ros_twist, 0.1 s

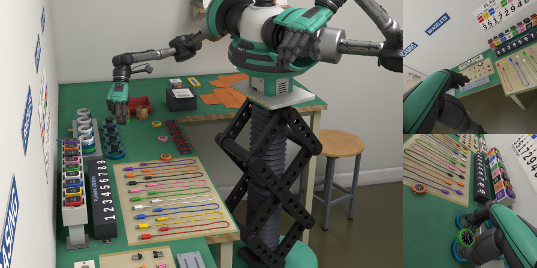R 456 -235 907, -1 0 -100, 55 83 -1, 31, tips 15 22 125, 24 68 125, 7 68 125, -10 43 56, -22 41 51. L 236 476 1279, 0 0 -100, -100 0 0, 96, tips 15 12 123, 21 -106 124, 4 -106 125, -13 -107 122, -28 -104 102. Base. Camera 1070 1506 1634, -44 -81 -39, -88 47 0

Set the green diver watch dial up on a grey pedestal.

right_twist: {linear: {x: 0.230, y: 0.070, z: 0.018}, angular: {x: -0.01, y: 0.02, z: -0.05}}
right_gripper: {position: 0.017}
right_thumb: {thumb_x: 0.000, thumb_y: 0.000, thumb_z: 0.000}
right_index: {index_x: 0.000, index_y: 0.000, index_z: 0.000}
right_middle: {middle_x: 0.000, middle_y: 0.000, middle_z: 0.000}
right_ring: {ring_x: 0.000, ring_y: 0.000, ring_z: 0.000}
right_little: {little_x: 0.000, little_y: 0.000, little_z: 0.000}
left_twist: {linear: {x: 0.000, y: 0.000, z: 0.000}, angular: {x: 0.00, y: 0.00, z: 0.00}}
left_gripper: {position: 0.096}
left_thumb: {thumb_x: 0.000, thumb_y: 0.000, thumb_z: 0.000}
left_index: {index_x: 0.000, index_y: 0.000, index_z: 0.000}
left_middle: {middle_x: 0.000, middle_y: 0.000, middle_z: 0.000}
left_ring: {ring_x: 0.000, ring_y: 0.000, ring_z: 0.000}
left_little: {little_x: 0.000, little_y: 0.000, little_z: 0.000}
cmd_vel: {linear: {x: 0.000, y: 0.000}, angular: {z: 0.00}}
